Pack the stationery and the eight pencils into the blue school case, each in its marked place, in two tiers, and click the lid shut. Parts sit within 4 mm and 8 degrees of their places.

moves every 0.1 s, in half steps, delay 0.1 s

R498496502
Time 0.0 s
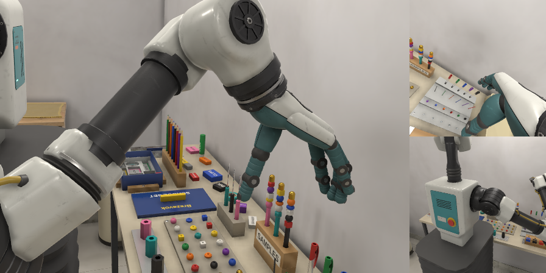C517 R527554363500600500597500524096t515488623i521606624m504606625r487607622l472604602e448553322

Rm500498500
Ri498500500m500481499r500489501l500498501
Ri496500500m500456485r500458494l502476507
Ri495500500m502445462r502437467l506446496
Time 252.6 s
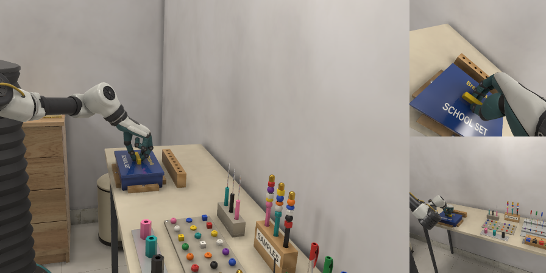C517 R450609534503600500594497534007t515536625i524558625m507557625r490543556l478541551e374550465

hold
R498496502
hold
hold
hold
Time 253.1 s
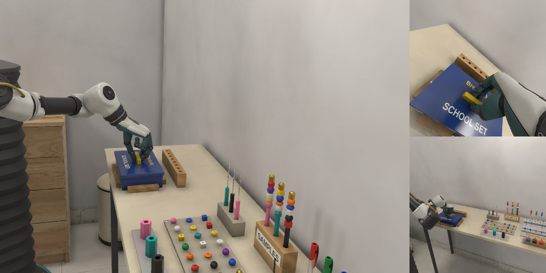C517 R450609534503600500594497534008t516535625i525558625m507558626r490543556l478541551e374550465

R500498502t500513496i499494498m499493497
Rt500502500i500499500m500499500
Rt500498500i500502500m500502500
Rt500497500i500504500m500504500
Rt500493499i500508499m500508499r500499501l500499501
Rt500488499i500510500m500511500r500499502l501498503
Rt500491499i499507500r500498506l501498505
Rt499496500m499504500r500499504
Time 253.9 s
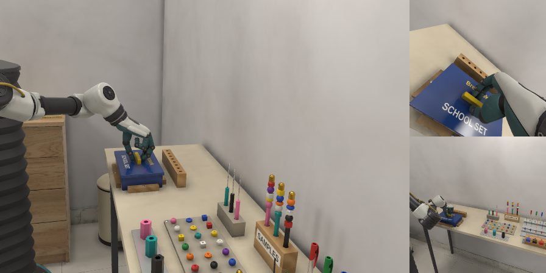C517 R450609534503600500594497534027t516526624i524568625m507568625r490542557l478540553e374550465

hold
Rr500498503l500500502
R498492502r500498503
R498478502r500499503l500500502
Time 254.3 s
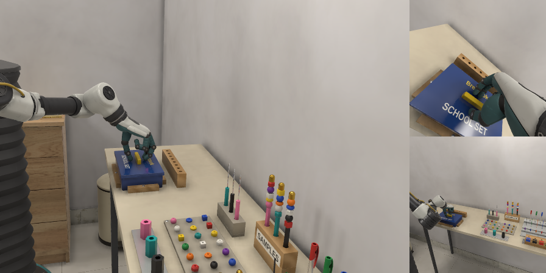C517 R450609534503600500594497534031t515524624i523569625m506569625r490539563l479539557e374550465

R493462505r500500502l500500502
R477444510
R454436514r500501501
R429432523r500501501
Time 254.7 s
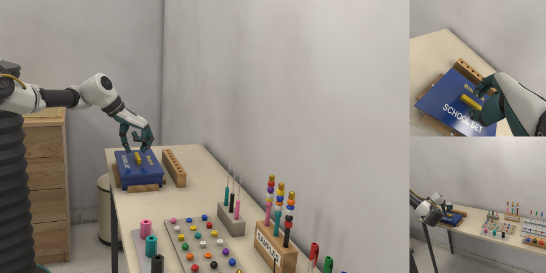C517 R447601535504600500594497534031t515524624i523569625m506569625r490539565l478539559e377545461

R417434527
R419438526
R433450522
R453466519
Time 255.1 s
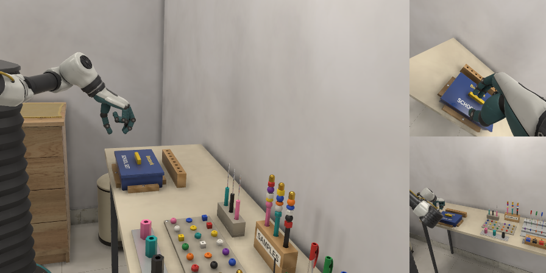C517 R430587540504600500594496534031t515524624i523569625m506569625r490540566l478539559e370546459

R468478514
R485490509
hold
R501498504
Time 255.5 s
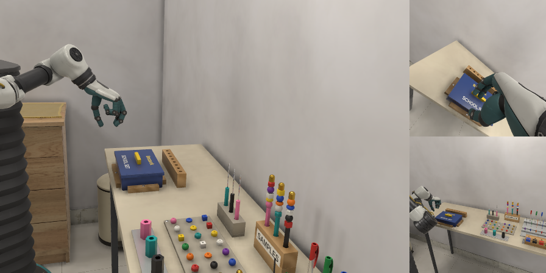C517 R426584541504600500594497534031t515524624i523569625m506569625r490540566l478539559e365551462

hold
hold
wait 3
R497500507
hold
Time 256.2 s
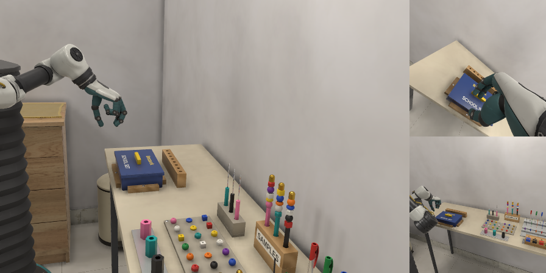C517 R426584541503600500594497534031t515524624i523569625m506569625r490540566l478539559e366550461

hold
hold
hold
hold
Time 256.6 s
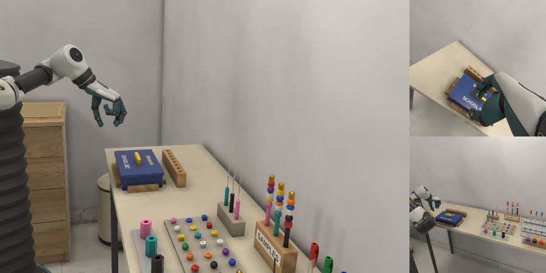C517 R426585541503600500594497534031t515524624i523569625m506569625r490540566l478539559e365551462

hold
hold
hold
hold
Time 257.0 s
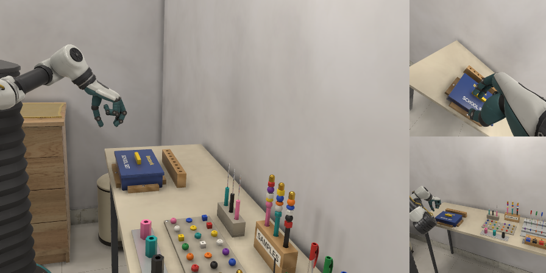C517 R426585541503600500594497534031t515524624i523569625m506569625r490540566l478539559e365551462

hold
hold
hold
hold
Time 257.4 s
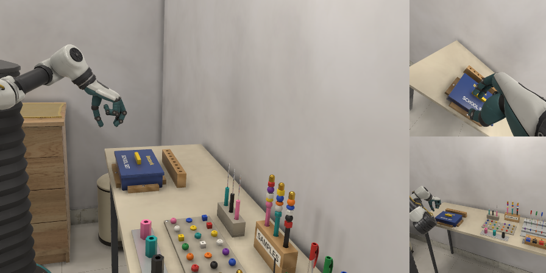C517 R426585541503600500594497534031t515524624i523569625m506569625r490540566l478539559e365551462

done
